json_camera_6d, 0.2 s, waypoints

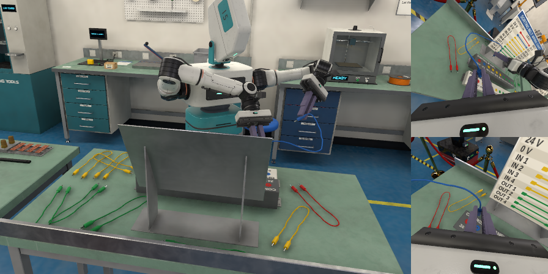R 203 60 1189, 17 91 -37, -96 7 -27, 12. L 393 -88 1345, -45 82 -36, -68 -57 -45, 13. Base. Camera 725, 3 -92 -39
{"right": {"position": [0.203, 0.060, 1.189], "rotation": [0.219, -0.402, -0.889, -0.962, 0.065, -0.267], "gripper": 0.012}, "left": {"position": [0.393, -0.088, 1.345], "rotation": [0.579, -0.041, -0.815, -0.681, -0.574, -0.455], "gripper": 0.013}, "base": [0.000, 0.000, 0.000]}

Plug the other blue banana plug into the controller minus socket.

{"right": {"position": [0.195, 0.079, 1.209], "rotation": [0.042, -0.451, -0.892, -0.999, -0.038, -0.028], "gripper": 0.000}, "left": {"position": [0.390, -0.064, 1.349], "rotation": [0.372, -0.223, -0.901, -0.816, -0.542, -0.203], "gripper": 0.000}, "base": [0.000, 0.000, 0.000]}
